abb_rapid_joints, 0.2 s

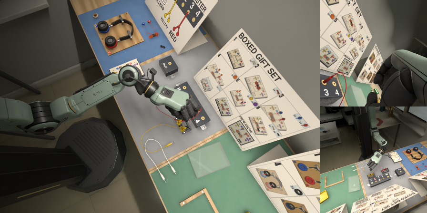R joints 24 11 93 -64 -62 47, 544 -416 924, -7 -64 -76, 38 -72 58, 11, tips 22 35 129, 23 78 131, 8 53 89, -14 49 79. Torso joints 667. Camera 367 -433 1532, 22 19 -96, 67 -75 0
MoveAbsJ [23.9,10.9,92.9,-64.3,-62.2,47.1], vmax, fine, tool0;
g_MoveTo 10.8;
Set_thumb [22.1,35.3,128.9];
Set_index [23.4,77.8,130.6];
Set_middle [8.1,52.5,89.2];
Set_ring [-13.5,48.7,79.4];
Set_torso [667.2];

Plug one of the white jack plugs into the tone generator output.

MoveAbsJ [25.3,9.7,95.2,-63.3,-65.2,53.5], vmax, fine, tool0;
g_MoveTo 11.3;
Set_thumb [22.2,35.3,129.0];
Set_index [23.2,78.2,130.7];
Set_middle [8.1,52.3,88.9];
Set_ring [-13.5,48.7,79.5];
